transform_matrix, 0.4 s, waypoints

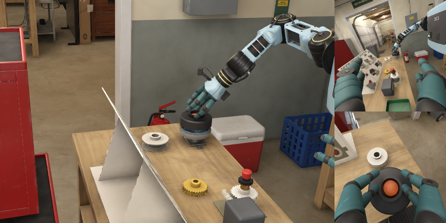R 465 -370 127, 61 -18 -77, -29 -96 0, 43, tips 19 -30 131, 19 30 131, -19 33 131, -19 -33 131. L 348 306 318, 20 -98 -7, -95 -17 -27, 112, tips 19 66 131, 19 -66 131, -19 -66 131, -19 66 131. Base. Camera 876 970 718, -21 -89 -40, -98 21 5
right matrix: 0.738 -0.287 0.610 0.465 -0.221 -0.958 -0.183 -0.370 0.637 0.001 -0.771 0.127; gripper: 0.043; thumb: 0.019 -0.030 0.131; index: 0.019 0.030 0.131; middle: -0.019 0.033 0.131; ring: -0.019 -0.033 0.131
left matrix: -0.251 -0.948 0.198 0.348 -0.117 -0.173 -0.978 0.306 0.961 -0.269 -0.068 0.318; gripper: 0.112; thumb: 0.019 0.066 0.131; index: 0.019 -0.066 0.131; middle: -0.019 -0.066 0.131; ring: -0.019 0.066 0.131
base: 0.000 0.000 0.000

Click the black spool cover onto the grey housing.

right matrix: 0.738 -0.287 0.610 0.464 -0.220 -0.958 -0.184 -0.370 0.637 0.001 -0.771 0.113; gripper: 0.044; middle: -0.019 0.003 0.122; ring: -0.019 -0.003 0.122
left matrix: -0.250 -0.948 0.198 0.348 -0.117 -0.173 -0.978 0.306 0.961 -0.267 -0.067 0.318
